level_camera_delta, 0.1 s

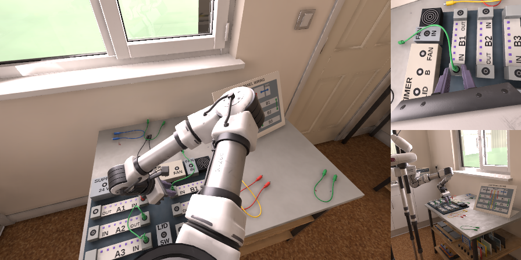R -94 614 322, 49 82 29, 52 0 -86, 26. Base. Camera 670, 0 69 72, 100 0 0

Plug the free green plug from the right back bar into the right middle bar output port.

R497494498500500500500 B500500500
